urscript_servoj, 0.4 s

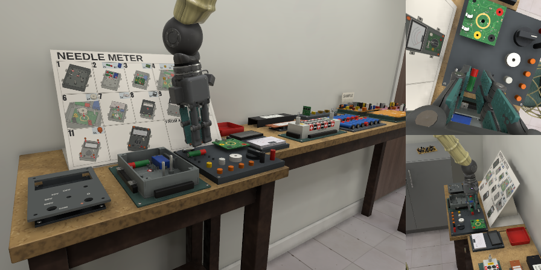R joints 145 -2 0 113 -14 -35 120, 669 -250 53, -5 -17 -98, -96 30 0, 22. Torso joints 537. Camera 268 216 219, 61 -75 -26, -77 -64 2
servoj([2.5224, -0.0330, -0.0023, 1.9808, -0.2492, -0.6109, 2.0967])
rq_move(205)
set_torso([0.537])

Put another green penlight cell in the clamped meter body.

servoj([2.5179, -0.0342, -0.0117, 1.9867, -0.2487, -0.5990, 2.0911])
